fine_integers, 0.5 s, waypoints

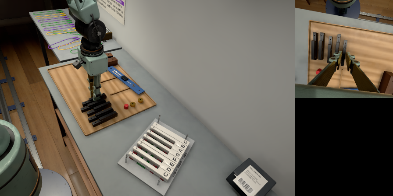R 491 33 54, 0 0 -100, 9 100 0, 20. Base. Camera 142 -604 732, 55 48 -69, 74 -66 13
49064,3299,5353,-1468,-31359,-46,1966,0,0,0

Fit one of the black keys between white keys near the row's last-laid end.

49056,3271,5038,-1471,-31376,-45,768,4,11,-2
